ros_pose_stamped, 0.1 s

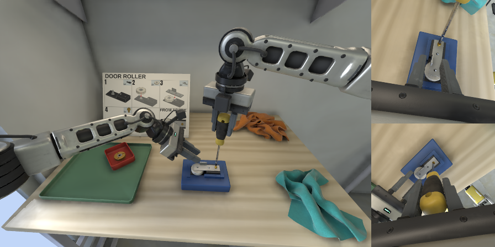R 444 -171 221, 1 -1 -100, -65 -76 0, 33. L 469 -106 99, -17 -75 -64, -98 22 0, 25. Base. Head -9 34. Camera 127 -14 470, 81 -13 -57, -16 -99 0
right_pose: {position: {x: 0.4438, y: -0.1705, z: 0.2207}, orientation: {x: 0.938, y: -0.347, z: 0.003, w: 0.002}}
right_gripper: {position: 0.0329}
left_pose: {position: {x: 0.4692, y: -0.1060, z: 0.0994}, orientation: {x: 0.568, y: -0.706, z: 0.265, w: 0.331}}
left_gripper: {position: 0.0251}
base: {forward: 0.0000, left: 0.0000, turn_left: 0.000}
head: {pan: -0.164, tilt: 0.601}

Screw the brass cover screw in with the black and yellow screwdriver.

right_pose: {position: {x: 0.4438, y: -0.1706, z: 0.2206}, orientation: {x: 0.994, y: -0.110, z: 0.004, w: 0.001}}
right_gripper: {position: 0.0230}
left_pose: {position: {x: 0.4693, y: -0.1060, z: 0.0993}, orientation: {x: 0.568, y: -0.706, z: 0.265, w: 0.331}}
head: {pan: -0.161, tilt: 0.601}
